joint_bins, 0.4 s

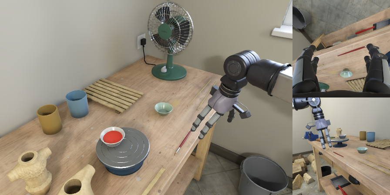R joints -25 89 132 0 -80 -89, 723 318 977, 16 7 -98, -41 91 0, 126, tips 18 -74 147, 18 74 147, -18 74 147, -18 -74 147. Torso joints 889. Camera 223 650 1463, 81 -15 -56, -18 -98 1

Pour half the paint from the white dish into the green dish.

102 123 122 127 138 132 255 128 128 128 128 128 128 128 128 128 128 128 128 127
